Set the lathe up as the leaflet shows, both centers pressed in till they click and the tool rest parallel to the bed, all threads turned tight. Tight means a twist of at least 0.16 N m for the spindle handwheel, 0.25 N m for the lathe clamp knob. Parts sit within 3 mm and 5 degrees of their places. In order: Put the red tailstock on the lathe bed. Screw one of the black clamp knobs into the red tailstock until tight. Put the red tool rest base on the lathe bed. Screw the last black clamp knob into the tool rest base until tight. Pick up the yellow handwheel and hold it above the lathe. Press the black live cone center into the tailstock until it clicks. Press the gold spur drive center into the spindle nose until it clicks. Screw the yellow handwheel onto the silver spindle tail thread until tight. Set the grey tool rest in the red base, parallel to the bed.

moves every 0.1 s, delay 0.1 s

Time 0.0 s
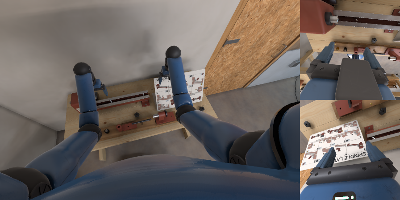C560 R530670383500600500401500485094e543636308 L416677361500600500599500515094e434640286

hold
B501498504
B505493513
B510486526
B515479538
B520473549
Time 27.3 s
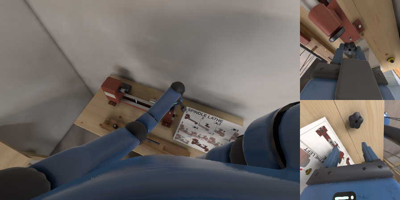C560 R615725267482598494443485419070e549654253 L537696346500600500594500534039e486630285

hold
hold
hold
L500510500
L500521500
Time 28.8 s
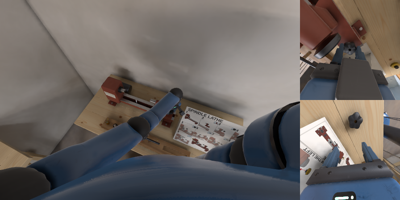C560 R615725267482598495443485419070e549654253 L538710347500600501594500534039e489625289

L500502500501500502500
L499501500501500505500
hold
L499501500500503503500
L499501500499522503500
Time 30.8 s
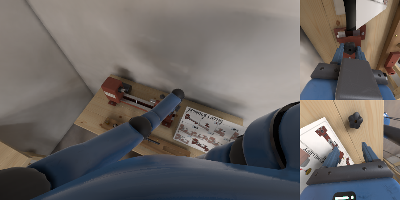C560 R615725267482598495443485419070e549654253 L538710347497600503429500429039e490625289

L499500500497553503500
L499500500497553503500
L499500500497553503500
L499500500497550503500
L499500500498531503500
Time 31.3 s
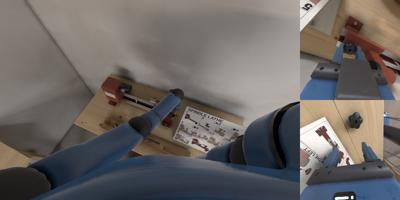C560 R615725267482598495443485419070e549654253 L538710347498600502402497521039e490625289

L499500500500511502500
hold
L499500500500501502500
hold
hold
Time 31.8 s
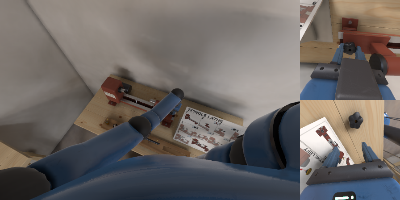C560 R615725267482598494443485419070e549654253 L538710347497600501412497547039e490624289

L500500500500500502512
hold
hold
hold
hold
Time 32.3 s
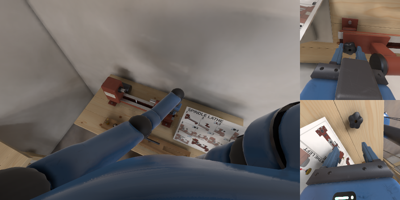C560 R615725267482598494443485419070e549654253 L538710347497600501412496547049e491623290

hold
L499500499501496500500
L499500499501477500500
L499499500502457500500
L500498501503449499500
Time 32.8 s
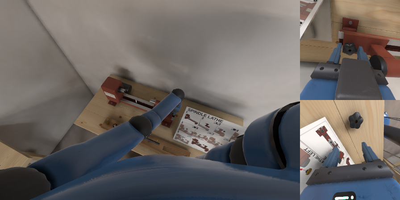C560 R615725267482598494443485419070e549654253 L537710346495600501406495533051e491623289

L500500499503447499500
L500500499502446499500
L500499500502446499500
L500499500502447499500
L500500500503447499500
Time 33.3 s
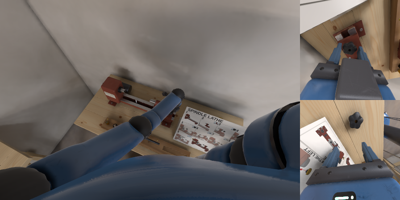C560 R615725267482598494443485419070e549654253 L537710346496600502421498439051e490624289

L500500500503446500500
L500500500502446499500
L500499500502446499500
L499500500502446499500
L500500500503447499500
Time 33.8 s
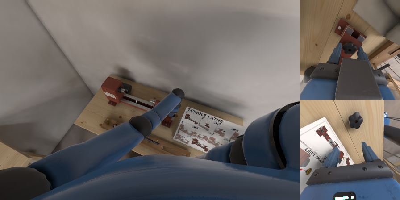C560 R615725267482598494443485419070e549654253 L537710346496600502511502401051e490624289

L500500500502447499500
L500499500502447499500
L500499500502446500500
L500500499502446500500
L500500500503450499500
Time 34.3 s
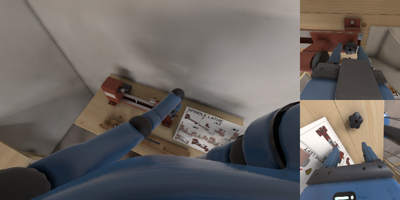C560 R615725267482598494443485419070e549654253 L537710347495600501590505457051e491623289

L500500500502469499500
hold
L500500500500498500500
hold
hold
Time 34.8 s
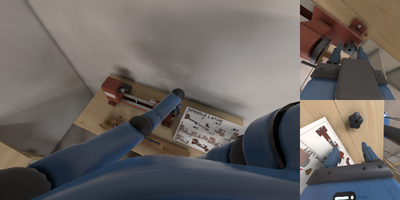C560 R615725267482598494443485419070e549654253 L538710347496600502600504504051e491624289

L500499500500501500460
L500499500500501500460
L500500500500500500460
hold
L500500500500500500460
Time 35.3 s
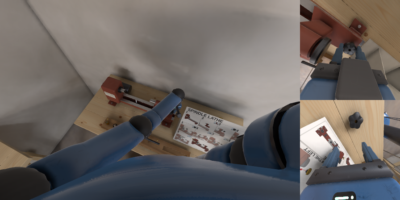C560 R615725267482598494443485419070e549654253 L538710347495600502600504503040e491623289

hold
L500500500500504500500
L499500500499523500500
L499500500498543501500
L500500500497552501500
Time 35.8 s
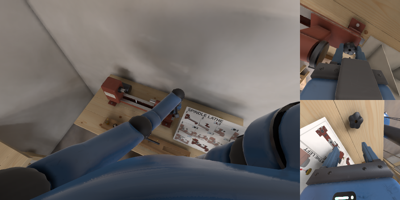C560 R615725267482598494443485419070e549654253 L538710347496600502598505480040e490624289

L500500500497554501500
L500500500497554501500
L499500500497554500500
L499500500497554500500
L499500500497554501500
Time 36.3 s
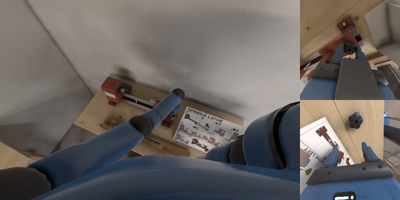C560 R615725267481598494443485419070e549654253 L537710347496600502534503406040e491624289

L500500500497554501500
L500499500497554501500
L500499500497554501500
L500499500497554502500
L499499499496555503500
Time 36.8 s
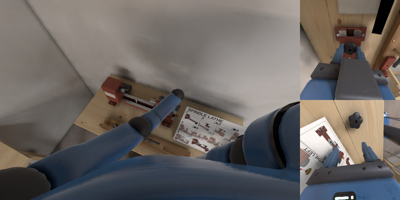C560 R615725267482598495443485419070e549654253 L538710347497600503438500422039e490625289

L499499499496555503500
L499499499497554503500
L499499499497554503500
L499499499497554503500
L499499499498550503500
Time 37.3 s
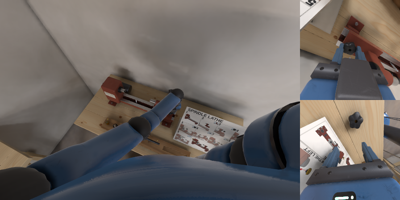C560 R615725267482598494443485419070e549654253 L538710347498600502401498514039e490625288

L499499500499531503500
L499499500500512502500
hold
hold
hold
hold
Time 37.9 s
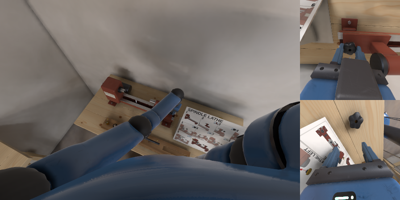C560 R615725267482598494443485419070e549654253 L538710347497600501413497550039e490624289

hold
hold
L499498499
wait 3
L499498499501500501512
hold
hold
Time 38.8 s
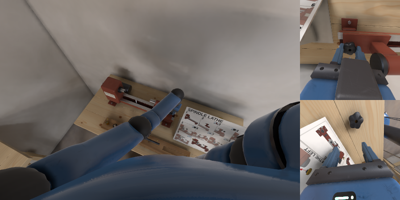C560 R615725267481598494443485419070e548654252 L537710346497600501413497550039e490624289

hold
hold
hold
L500501500500488501500
L500501501501466500500
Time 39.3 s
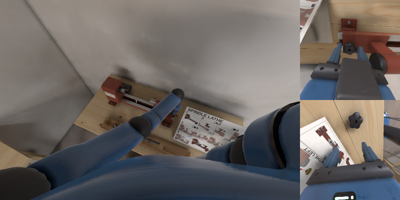C560 R615725267482598495443485419070e549654253 L537710347496600502413496550051e490625289

L500499501503451499500
L499500500503447499500
L500500499502447499500
L500499499502446500500
L500499500502446500500
